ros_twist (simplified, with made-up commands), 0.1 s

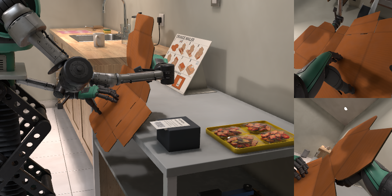R 541 -73 950, 1 80 -61, 19 59 78, 60, tips 15 9 124, 21 84 125, 4 84 125, -12 85 122, -27 87 109. L 401 79 778, 76 -6 -65, -47 65 -60, 96, tips 18 13 122, 21 -105 124, 5 -107 125, -13 -107 122, -28 -104 102. Base. Camera 35 -1487 1249, 32 91 -26, 94 -33 0

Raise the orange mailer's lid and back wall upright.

right_twist: {linear: {x: -0.024, y: 0.008, z: -0.029}, angular: {x: -0.11, y: -0.32, z: 0.08}}
right_gripper: {position: 0.060}
right_thumb: {thumb_x: 0.000, thumb_y: 0.000, thumb_z: 0.000}
right_index: {index_x: 0.000, index_y: 0.000, index_z: 0.000}
right_middle: {middle_x: 0.000, middle_y: 0.000, middle_z: 0.000}
right_ring: {ring_x: 0.000, ring_y: 0.000, ring_z: 0.000}
right_little: {little_x: 0.000, little_y: 0.000, little_z: 0.000}
left_twist: {linear: {x: 0.000, y: 0.004, z: 0.009}, angular: {x: -0.06, y: 0.68, z: 0.01}}
left_gripper: {position: 0.088}
left_thumb: {thumb_x: 0.000, thumb_y: 0.000, thumb_z: 0.000}
left_index: {index_x: 0.000, index_y: 0.000, index_z: 0.000}
left_middle: {middle_x: 0.000, middle_y: 0.000, middle_z: 0.000}
left_ring: {ring_x: 0.000, ring_y: 0.000, ring_z: 0.000}
left_little: {little_x: 0.000, little_y: 0.000, little_z: 0.000}
cmd_vel: {linear: {x: 0.000, y: 0.000}, angular: {z: 0.00}}
